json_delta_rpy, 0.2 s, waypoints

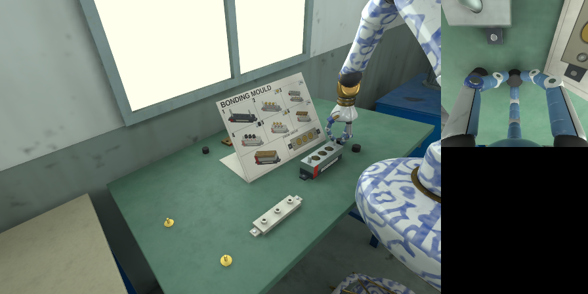R 437 -216 847, -1 1 -100, 87 -49 -1, 24, tips 0 -20 146, 18 10 146, -17 10 146. Base. Camera 21 616 1375, 72 -46 -52, -59 -80 -12

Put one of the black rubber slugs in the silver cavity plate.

{"arm": {"position": {"x": -0.4, "y": 1.9, "z": 14.0}, "grip": 0.06, "thumb": {"thumb_x": 0.0, "thumb_y": 3.9, "thumb_z": -1.4}, "index": {"index_x": -5.6, "index_y": -3.0, "index_z": -2.2}, "middle": {"middle_x": 5.6, "middle_y": -3.4, "middle_z": -2.2}}, "base": {"forward": 0.1, "left": 0.0, "turn_left": 0.0}}
